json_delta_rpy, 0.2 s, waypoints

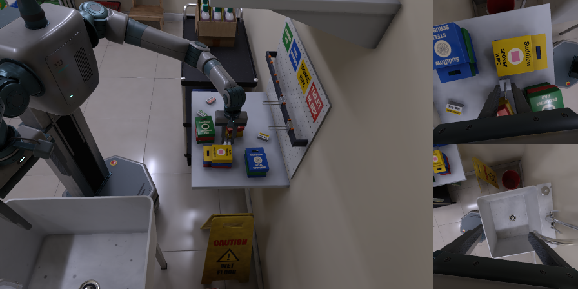R 387 -463 406, 0 0 -100, 0 -100 0, 128. L 690 129 48, -1 0 -100, -95 -31 0, 32. Base. Camera 803 -638 974, -13 61 -78, 96 28 7

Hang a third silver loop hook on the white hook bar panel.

{"right": {"position": {"x": -0.1, "y": -0.2, "z": -0.1}}, "left": {"position": {"x": 0.3, "y": -0.4, "z": -7.2}, "rotation": {"roll": 0.0, "pitch": -0.1, "yaw": 0.0}}}
